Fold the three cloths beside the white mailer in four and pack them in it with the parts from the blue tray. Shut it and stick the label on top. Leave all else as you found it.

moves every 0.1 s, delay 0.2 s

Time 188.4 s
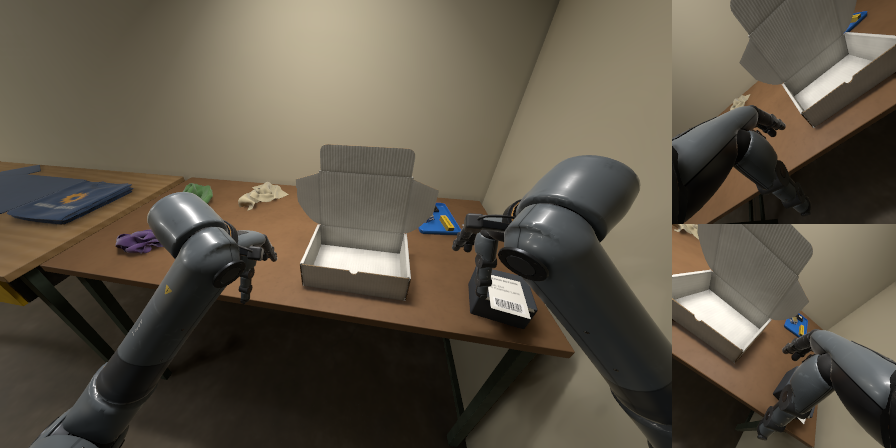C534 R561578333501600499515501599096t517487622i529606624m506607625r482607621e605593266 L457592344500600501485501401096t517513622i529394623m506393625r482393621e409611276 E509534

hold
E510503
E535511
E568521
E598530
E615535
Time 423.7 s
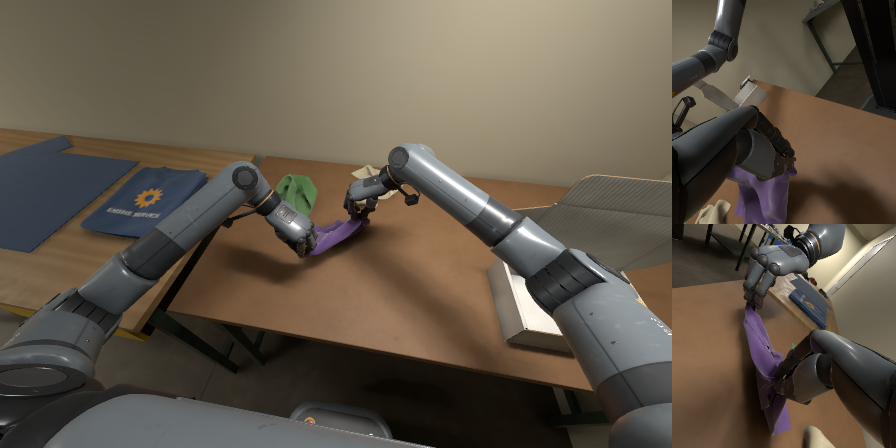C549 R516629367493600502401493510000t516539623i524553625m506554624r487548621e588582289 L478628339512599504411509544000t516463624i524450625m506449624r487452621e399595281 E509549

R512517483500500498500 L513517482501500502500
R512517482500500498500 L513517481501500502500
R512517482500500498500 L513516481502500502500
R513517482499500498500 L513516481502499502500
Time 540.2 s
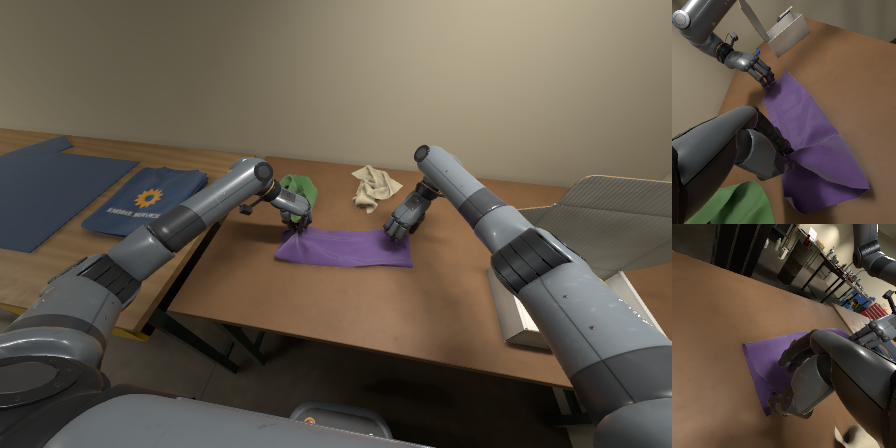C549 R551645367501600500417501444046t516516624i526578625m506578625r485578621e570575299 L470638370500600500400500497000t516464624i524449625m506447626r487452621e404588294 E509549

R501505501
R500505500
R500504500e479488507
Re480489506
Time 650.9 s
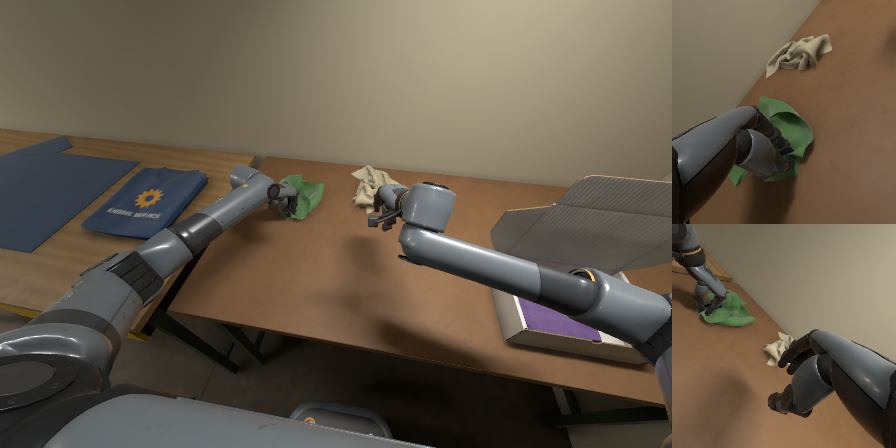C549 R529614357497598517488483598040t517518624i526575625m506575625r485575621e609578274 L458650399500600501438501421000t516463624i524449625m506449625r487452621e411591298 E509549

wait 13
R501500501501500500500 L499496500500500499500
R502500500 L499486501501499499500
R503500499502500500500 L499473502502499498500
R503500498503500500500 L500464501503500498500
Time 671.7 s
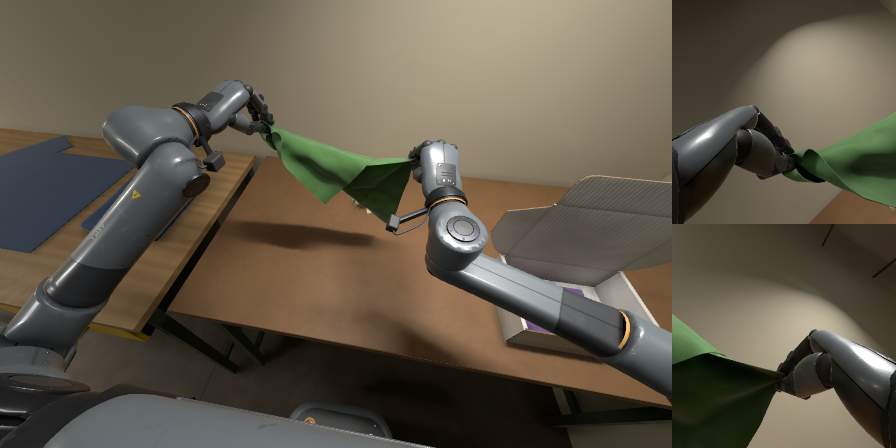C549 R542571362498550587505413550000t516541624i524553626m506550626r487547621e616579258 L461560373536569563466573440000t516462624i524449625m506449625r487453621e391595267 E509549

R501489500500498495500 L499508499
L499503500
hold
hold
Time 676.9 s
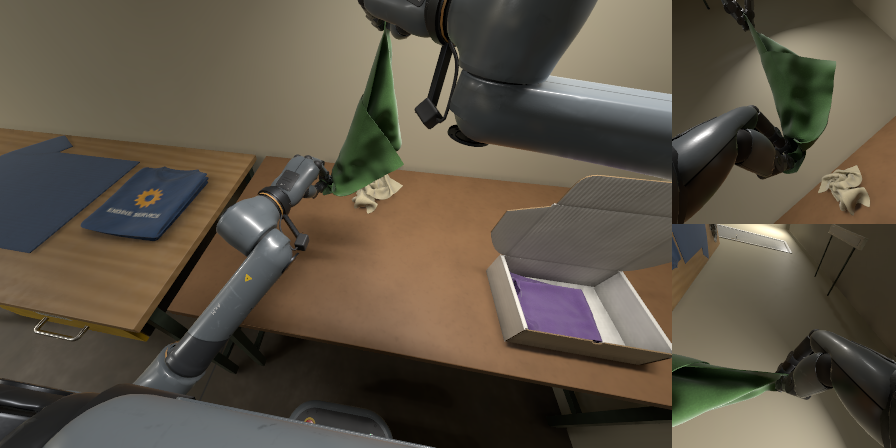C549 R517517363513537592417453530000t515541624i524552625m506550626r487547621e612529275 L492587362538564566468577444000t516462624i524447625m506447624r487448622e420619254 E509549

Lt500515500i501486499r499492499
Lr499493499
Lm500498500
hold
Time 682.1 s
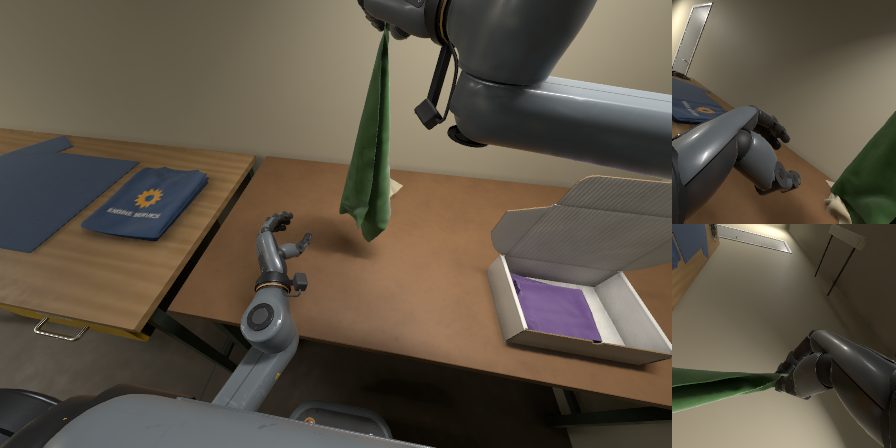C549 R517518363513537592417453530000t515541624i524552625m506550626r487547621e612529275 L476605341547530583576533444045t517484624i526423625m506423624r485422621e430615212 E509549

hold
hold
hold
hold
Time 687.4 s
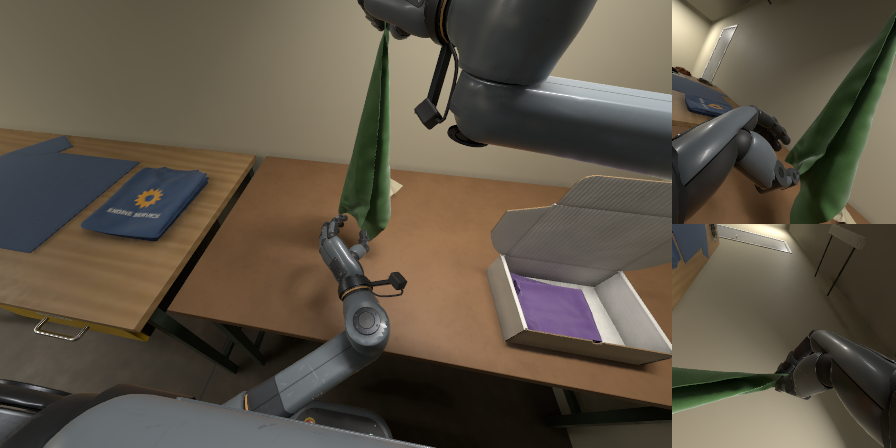C549 R517518363513537592417453530000t515541624i524552625m506550626r487547621e612529275 L508605341533526591585533459037t517480623i526426625m506426624r485426621e440624244 E509549

L504504512e500499520
L506505515e503499519
L507505517
L507505517
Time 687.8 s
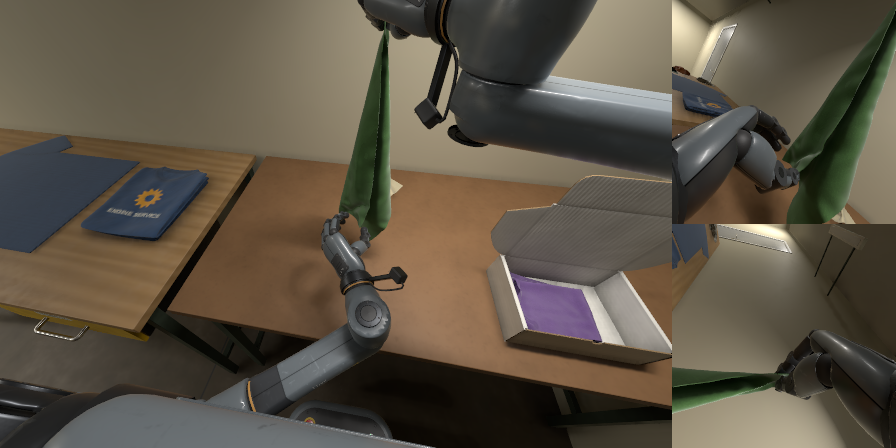C549 R517517363513537592417453530000t515541624i524552625m506550626r487547621e612529275 L509606346533526591585533459037t517480623i526426625m506426624r485426621e440624251 E509549

L505504513
L503503509501500500500
L501501505
hold
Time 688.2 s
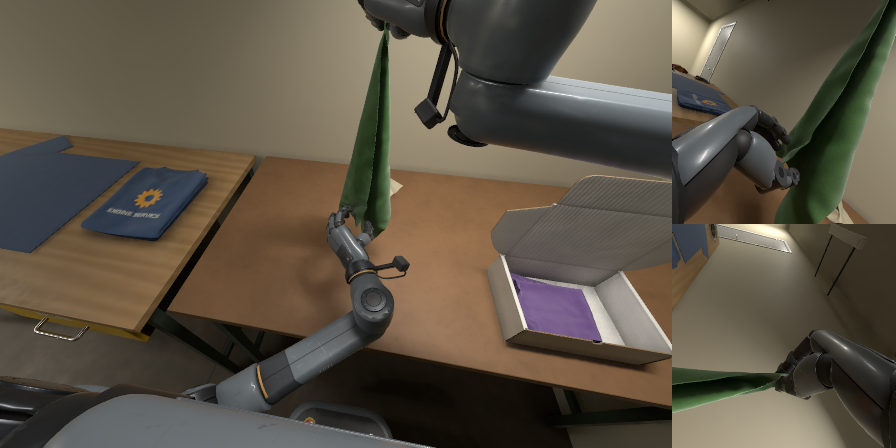C549 R517517363513537592417453530000t515541624i524552625m506550626r487547621e612529275 L512608352533526591585533460037t517480623i526426625m506426624r485426621e443623255 E509549

hold
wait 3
Lt500496500i500504500m500504500r500504500
Lt500495500i500505500m500505500r500505500
Li500505500m500505500r500505500
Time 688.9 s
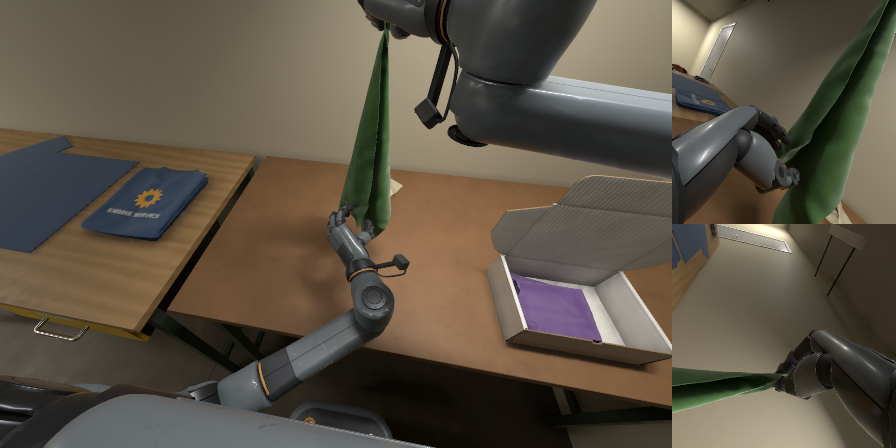C549 R517517363513537592417453530000t515541624i524552625m506550626r487547621e612529275 L512608353533525591585533460037t517480623i526426625m506427624r485426621e443623255 E509549

Lt500496500i500505500m500505500r500505500
Lt500497500i500505500m500505500r500505500
Lt500496500i500505500m500505500r500505500
Lt500496500i500505500m500505500r500505500
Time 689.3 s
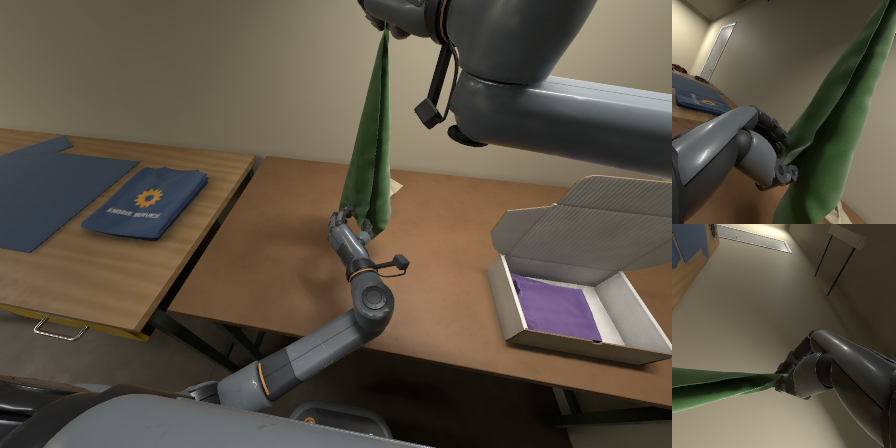C549 R517517363513537592417453530000t515541624i524552625m506550626r487547621e612529275 L512608353533525591585533460025t517475623i525433625m506433624r486433621e443623255 E509549

Lt500496500i500505500m500505500r500505500
Lt500496500i500505500m500505500r500505500
Lt500496500i500505500m500505500r500505500
Lt500496500i499505500m500505500r500505500
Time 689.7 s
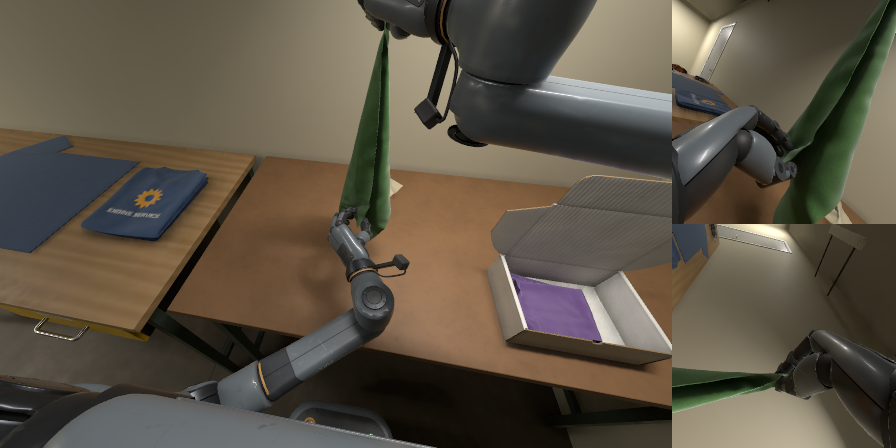C549 R517517363513537592417453530000t515541624i524552625m506550626r487547621e612529275 L512608353533525591585533460014t517470623i525439625m506440625r486439621e443623255 E509549

Lt500496500i499506500m500505500r500505500
Lt500496500i499506500m500505500r500505500
Lt500496500i499506499m500505500r500505500
Lt500495500i499506499m500505500r500505500
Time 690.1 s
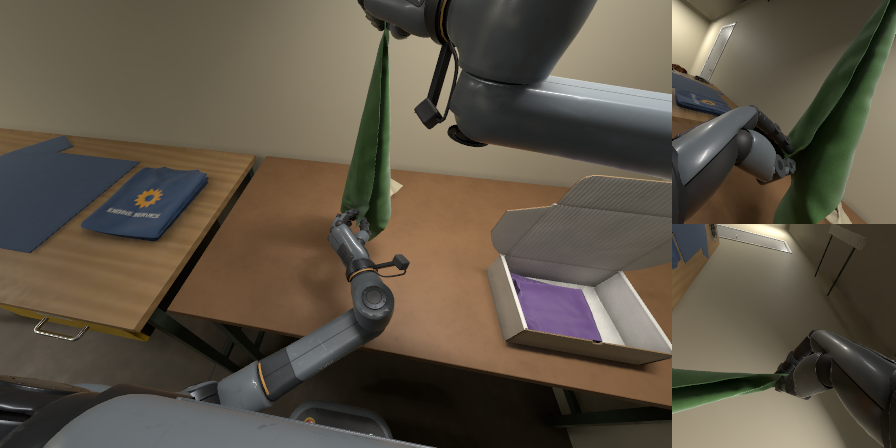C549 R517517363513537592417453530000t515541624i524552625m506550626r487547621e612529275 L512608353533525591585533460002t517465624i524447625m506447625r487446621e443623255 E509549

Lt500495500m500505500r500505500
Lt500496499i500504499m500502499
Lt501489497i499507498m500505498
Lt501482494i499512496m500507497
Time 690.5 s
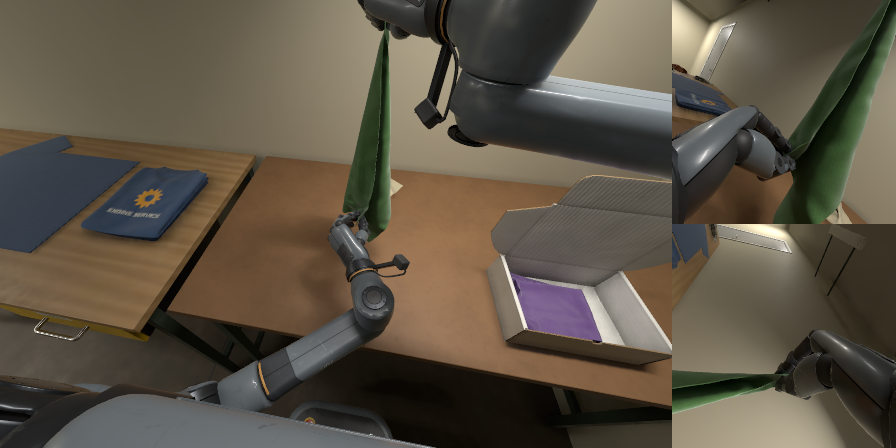C549 R517517363513537592417453530000t515541624i524552625m506550626r487547621e612529275 L512608353533525591585533460000t517464624i524448625m506449626r487452621e443623255 E509549

Lt502478492i499514495m500508496
hold
Lt502478492m500507496
Lt502478492
hold
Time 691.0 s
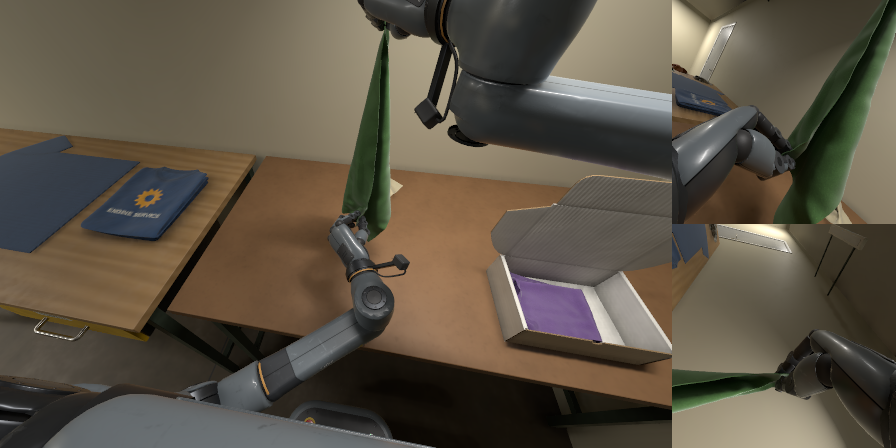C549 R517517363513537592417453530000t515541624i524552625m506550626r487547621e612529275 L512608353533525591585533460000t517463624i524448625m506451625r487452621e443623255 E509549

hold
Li499514494
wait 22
R507504500499501503500 L492498501500501503500
R515509499499502506500 L482497504500503506500e477497504
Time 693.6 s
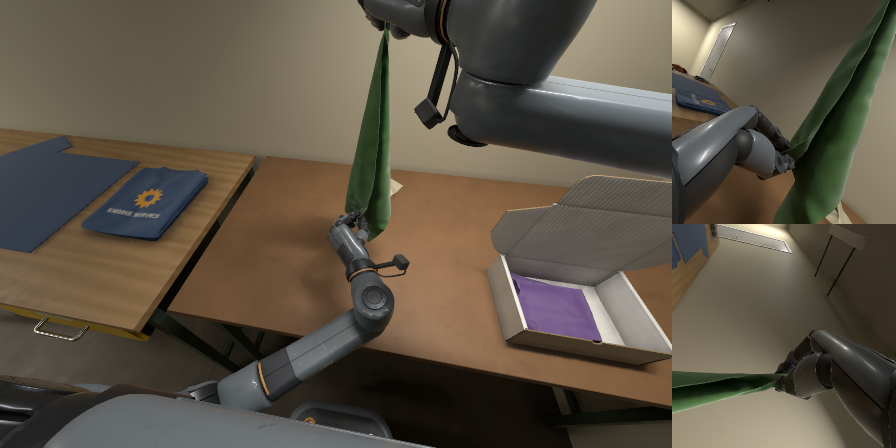C549 R517517363513537592417453530000t515541624i524552625m506550626r487547621e612529275 L512608353533525591585533460000t517463624i524448625m506451625r487452621e443623255 E509549

R523514499499503511500 L471495507500505510500e463495505
R529517499499504514500 L465493509500506512500e458493503
R530519499499505515500 L464493510500506513500e458490500
R528519500499505515500 L466492510500506514500e460487500
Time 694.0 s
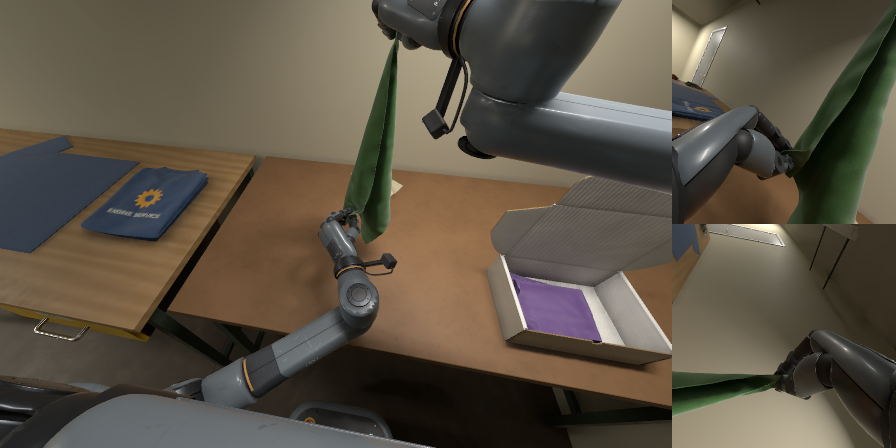C549 R525522363511540591424444534000t515541624i524552626m506550626r487547621e617536269 L503607355535529589579542455000t517463624i524448625m506451625r487452621e429622256 E509549

R524520500499505515500 L469491510501506514500
R520521501499505515500 L473491510501506514500
R515520502498505513500 L476490510500507515500
R513520503497505512500 L477490510500508516500
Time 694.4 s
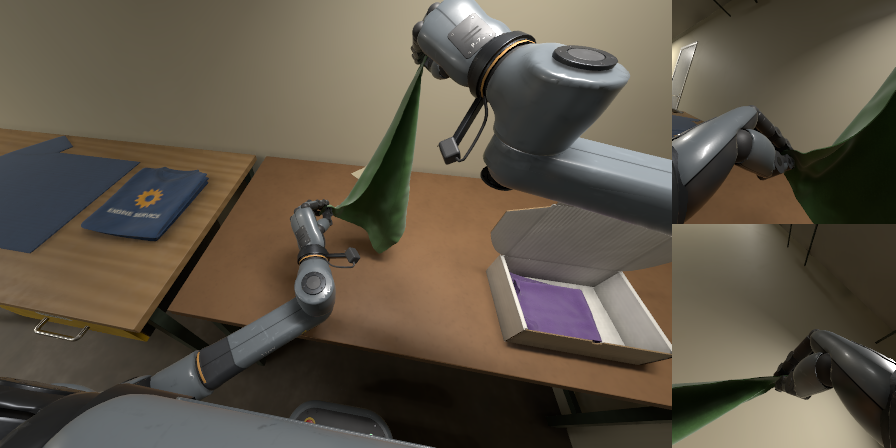C549 R537532362508544589444428540000t516541624i524552626m506549626r487547621e622545262 L487603359536537585562559448000t517463624i524448625m506450626r487452621e413616257 E509549

R511519502496505511500 L478490510500508516500
R509519502496505511500 L479490510499508516500e466473507
R508519502496505510500e500512499 L481490511499509516500
R508519503497505510500e500510499 L482489512500509517500
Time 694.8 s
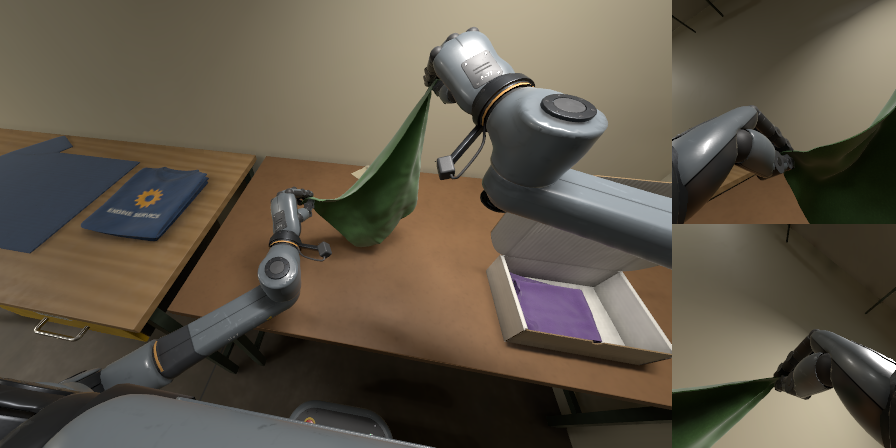C549 R542541363506550586460422548000t516541624i524553626m506549626r487547621e623551260 L478599364536547581539571441000t516463624i524448625m506450626r487452621e399606259 E509549

R508520503496506511500 L483489512500508517500
R507520502496506511500 L485489511499508517500
R507521502496505511500 L487488512499509516500
R508521503497505510500 L489487512500509516500
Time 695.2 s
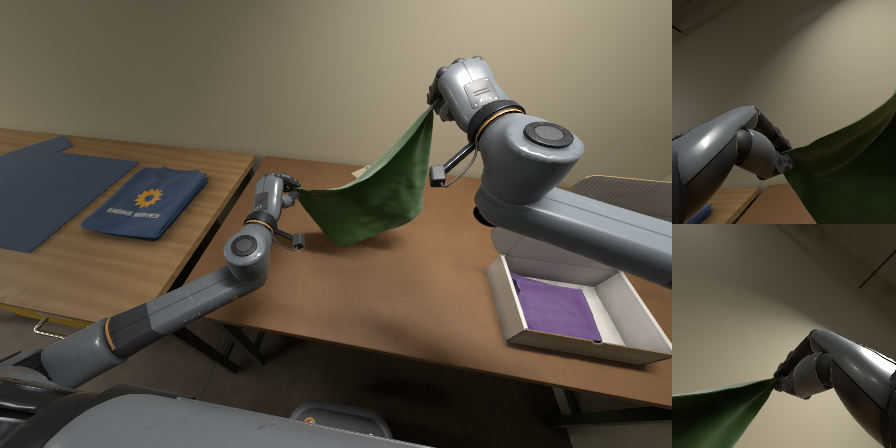C549 R545549364504556583477420555000t516541624i524553626m506549626r487547621e622556260 L471594369533557576512577437000t516463624i524448625m506450626r487452621e387592262 E509549

R508522504497505510500 L491486512500508517500
R508524505496505510500 L494486512499508516500e487457516
R509525506493504508500 L497485513496506513500
R510527506490502505500e501501497 L499483515494502510500
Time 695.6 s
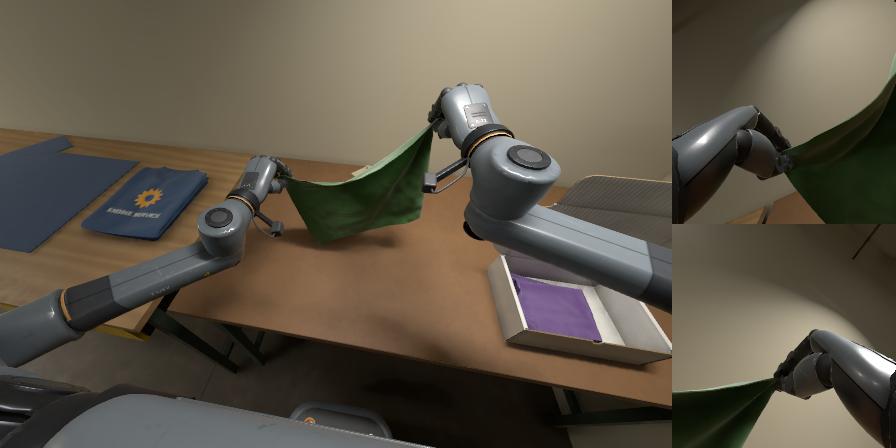C549 R548559366501560580494420560000t516542624i524553626m506549626r487547621e621564260 L467589374527565571486576437000t516463624i524448625m506450626r487452621e380575268 E509549

R511529508487501503500e501496499 L501479516492499507500
R512529510486501501500e501495501 L501478516491497505500
R510525510488500500500e500495503 L501481513491496503500
R507518508491500500500 L501486510493497502500
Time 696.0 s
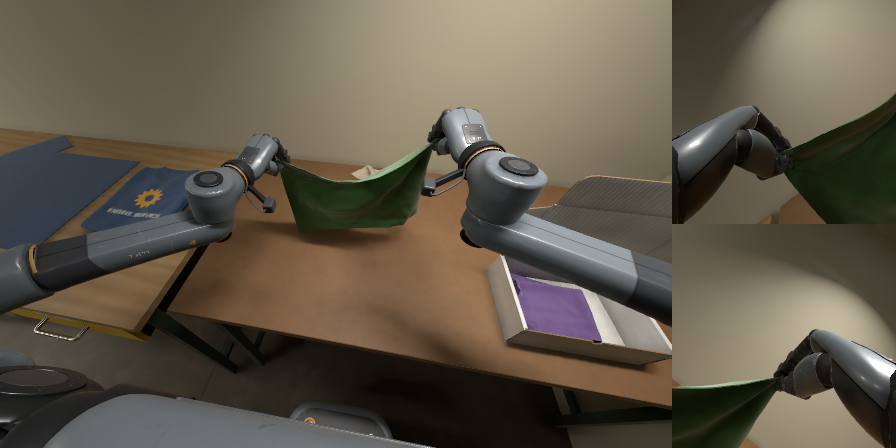C549 R552570368500572570500430572000t516542624i524553626m506549626r487547621e621564260 L466582380521573565477568430000t516463624i524448625m506450626r487452621e380560277 E509549

R503509503495500500500 L501492505
hold
hold
L500500499500500500500
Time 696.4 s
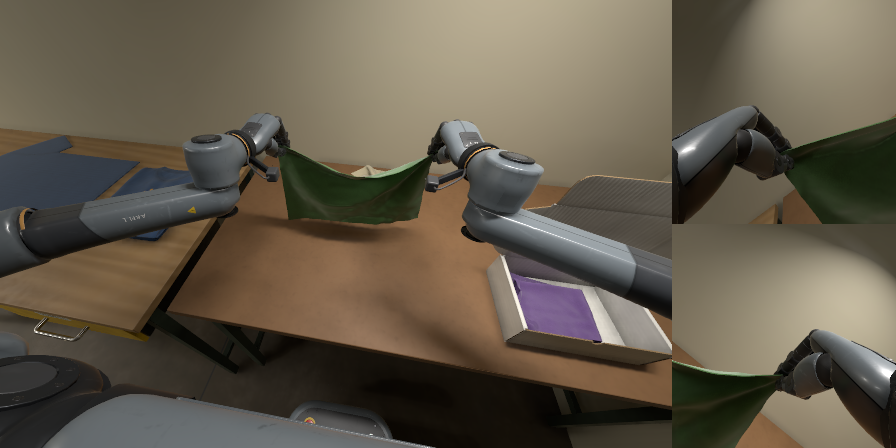C549 R555577370500579561499439579000t516542624i524553626m506549626r487547621e621562260 L466577383517579559478562424000t516463624i524448625m506450626r487452621e381556280 E509549

L500500500
hold
hold
hold
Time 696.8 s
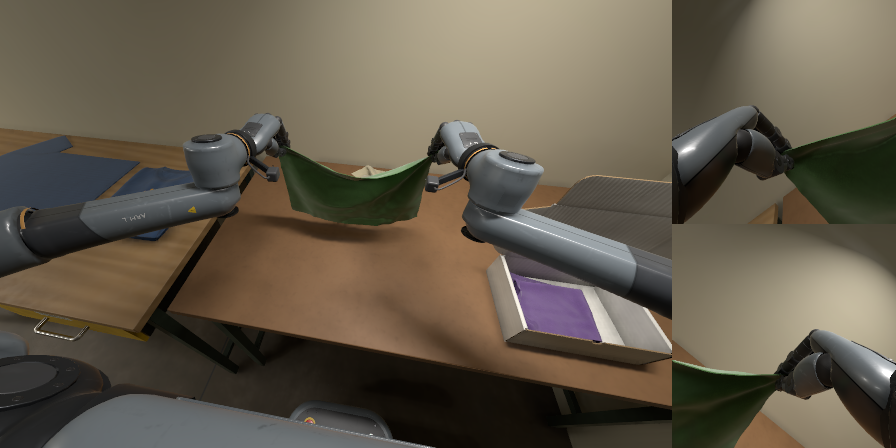C549 R555577370500579561499439579000t516542624i524553626m506549626r487547621e621562260 L466577383517579559478562424000t516463624i524448625m506450626r487452621e381556281 E509549

hold
L500499500
hold
hold
